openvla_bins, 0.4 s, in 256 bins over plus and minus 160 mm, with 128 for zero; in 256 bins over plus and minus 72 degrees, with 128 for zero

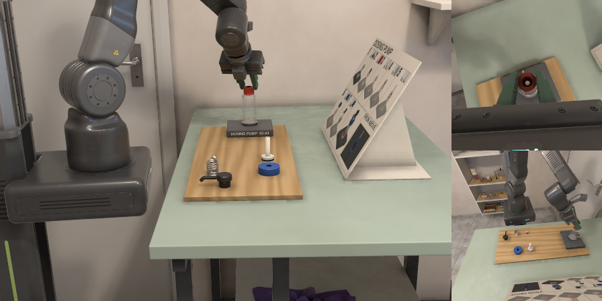R 64 -185 1602, 22 52 82, 95 7 -30, 27. Camera 475, -3 -95 -31

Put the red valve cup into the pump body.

128 136 130 128 128 128 50
